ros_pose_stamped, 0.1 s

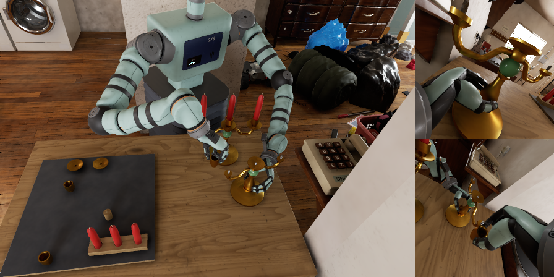R 513 -256 188, 0 1 -100, 85 53 0, 15, tips 13 20 104, 13 56 105, 5 38 53. L 585 -138 51, -14 -95 -26, -99 15 0, 32, tips 13 -15 105, 18 -59 105, 3 -60 105. Base. Camera 884 -623 790, -53 47 -71, 61 79 7
right_pose: {position: {x: 0.5132, y: -0.2560, z: 0.1882}, orientation: {x: -0.486, y: -0.874, z: -0.004, w: 0.003}}
right_gripper: {position: 0.0146}
right_thumb: {thumb_x: 0.0125, thumb_y: 0.0197, thumb_z: 0.1045}
right_index: {index_x: 0.0126, index_y: 0.0560, index_z: 0.1052}
right_middle: {middle_x: 0.0054, middle_y: 0.0377, middle_z: 0.0526}
left_pose: {position: {x: 0.5845, y: -0.1383, z: 0.0509}, orientation: {x: 0.520, y: -0.601, z: 0.395, w: 0.461}}
left_gripper: {position: 0.0318}
left_thumb: {thumb_x: 0.0127, thumb_y: -0.0150, thumb_z: 0.1047}
left_index: {index_x: 0.0178, index_y: -0.0590, index_z: 0.1054}
left_middle: {middle_x: 0.0031, middle_y: -0.0598, middle_z: 0.1054}
base: {forward: 0.0000, left: 0.0000, turn_left: 0.000}

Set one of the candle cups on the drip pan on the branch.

right_pose: {position: {x: 0.5328, y: -0.2240, z: 0.1993}, orientation: {x: -0.411, y: -0.911, z: -0.008, w: 0.005}}
right_gripper: {position: 0.0002}
right_thumb: {thumb_x: 0.0129, thumb_y: 0.0289, thumb_z: 0.1031}
right_index: {index_x: 0.0140, index_y: 0.0481, index_z: 0.1036}
right_middle: {middle_x: 0.0054, middle_y: 0.0377, middle_z: 0.0525}
left_pose: {position: {x: 0.5848, y: -0.1381, z: 0.0508}, orientation: {x: 0.520, y: -0.601, z: 0.395, w: 0.461}}
left_gripper: {position: 0.0173}
left_thumb: {thumb_x: 0.0146, thumb_y: -0.0351, thumb_z: 0.1005}
left_index: {index_x: 0.0171, index_y: -0.0465, index_z: 0.1022}
left_middle: {middle_x: 0.0034, middle_y: -0.0525, middle_z: 0.1033}
